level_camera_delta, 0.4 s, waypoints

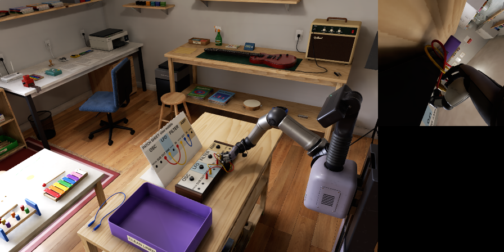R 127 995 1272, -94 28 17, -19 -3 -98, 15, tips 14 21 91, 14 61 91, 6 36 63, -8 34 55. Base. Camera 1068, -2 52 85, 100 4 0

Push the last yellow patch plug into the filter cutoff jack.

R511492499499500501498t500501500i500498501m500500500r500500500 B500500500
